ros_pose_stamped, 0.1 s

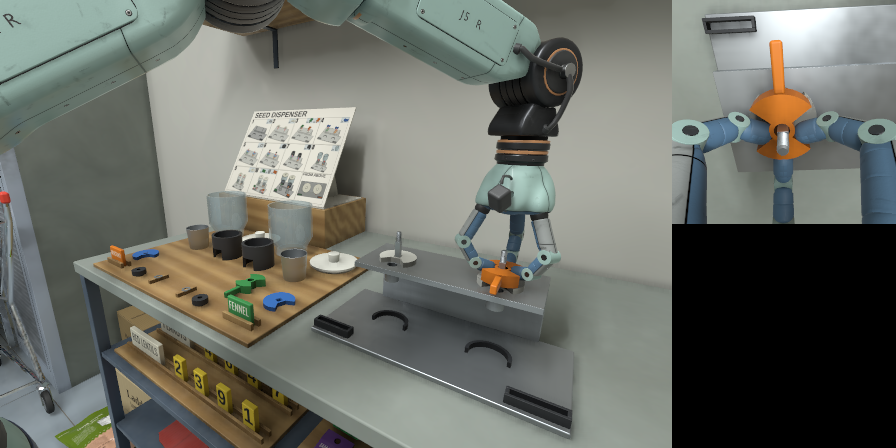R 503 -382 123, -3 0 -100, 55 83 -2, 23, tips 0 -20 132, 17 9 132, -17 9 132. Base. Camera 15 -434 311, 80 54 -26, 56 -83 0
pose: {position: {x: 0.5031, y: -0.3818, z: 0.1230}, orientation: {x: -0.287, y: -0.958, z: 0.003, w: 0.016}}
gripper: {position: 0.0227}
thumb: {thumb_x: 0.0000, thumb_y: -0.0198, thumb_z: 0.1318}
index: {index_x: 0.0172, index_y: 0.0087, index_z: 0.1321}
middle: {middle_x: -0.0168, middle_y: 0.0089, middle_z: 0.1317}
base: {forward: 0.0000, left: 0.0000, turn_left: 0.000}

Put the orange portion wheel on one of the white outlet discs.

pose: {position: {x: 0.5030, y: -0.3817, z: 0.1233}, orientation: {x: -0.288, y: -0.958, z: 0.003, w: 0.016}}
gripper: {position: 0.0296}
thumb: {thumb_x: 0.0000, thumb_y: -0.0238, thumb_z: 0.1318}
index: {index_x: 0.0208, index_y: 0.0113, index_z: 0.1321}
middle: {middle_x: -0.0203, middle_y: 0.0115, middle_z: 0.1317}
base: {forward: -0.0002, left: 0.0001, turn_left: 0.000}
